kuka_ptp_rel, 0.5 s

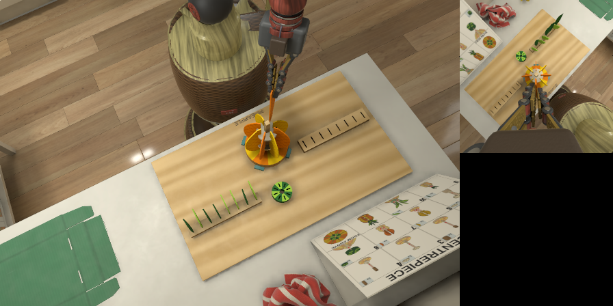R joints -31 -27 19 120 -15 60 64, 360 126 292, 24 -12 -96, -43 -90 0, 2. Torso joints 137. Camera 780 29 1028, -34 -4 -94, 12 99 -8

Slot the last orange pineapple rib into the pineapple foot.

PTP_REL {A1 0.03, A2 0.46, A3 3.41, A4 3.03, A5 -1.22, A6 -6.64, A7 2.21}
GRIP(0.0)
